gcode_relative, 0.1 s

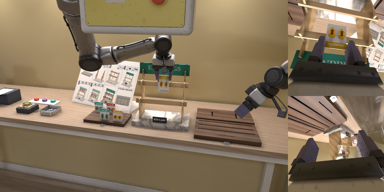R 240 -362 155, 26 51 -82, -89 45 0, 94. L 375 -17 235, 34 1 -94, 0 100 1, 49. Base. Camera -703 -172 508, 92 21 -32, 23 -97 0

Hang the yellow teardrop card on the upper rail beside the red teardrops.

T2 G91 G1 X8.6 Y-16.1 Z-1.2 A0.0 B0.0 C0.0 S44.8
